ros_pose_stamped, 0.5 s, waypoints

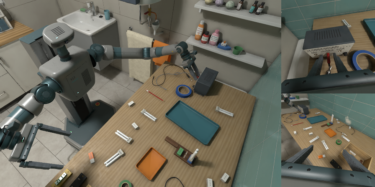R 466 -411 238, 62 43 -65, 57 -82 -1, 128. L 803 516 55, 67 -6 -74, -8 -100 0, 44. Base. Camera 869 -460 884, -33 56 -76, 86 50 0
right_pose: {position: {x: 0.4662, y: -0.4112, z: 0.2383}, orientation: {x: -0.868, y: -0.268, z: -0.398, w: 0.127}}
right_gripper: {position: 0.1280}
left_pose: {position: {x: 0.8027, y: 0.5156, z: 0.0550}, orientation: {x: 0.933, y: -0.037, z: 0.357, w: 0.017}}
left_gripper: {position: 0.0436}
base: {forward: 0.0000, left: 0.0000, turn_left: 0.000}

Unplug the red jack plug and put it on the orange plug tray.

right_pose: {position: {x: 0.4662, y: -0.4112, z: 0.2382}, orientation: {x: -0.868, y: -0.269, z: -0.399, w: 0.127}}
left_pose: {position: {x: 0.7975, y: 0.5158, z: 0.0546}, orientation: {x: 0.933, y: -0.038, z: 0.357, w: 0.017}}
left_gripper: {position: 0.0005}
